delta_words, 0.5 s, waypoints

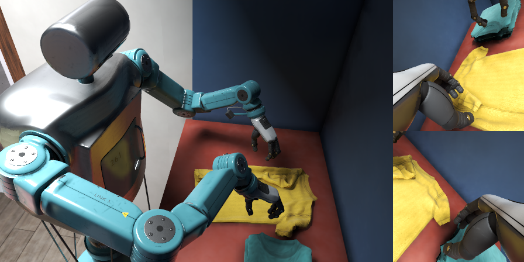R 194 763 570, 0 100 0, 100 0 -3, 42, tips 15 18 125, 21 75 125, 4 75 125. L 238 762 821, 0 100 0, -69 0 72, 42, tips 15 -18 124, 22 -75 125, 4 -75 125. Base. Camera 886, 1 63 78, 100 -1 0

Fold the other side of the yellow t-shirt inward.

R left 52 down 3 away 14 ccw 15 close 1t500501500i500499500m500499500 L right 21 down 2 near 74 ccw 7 open 1t500500500m500500500 B500500500
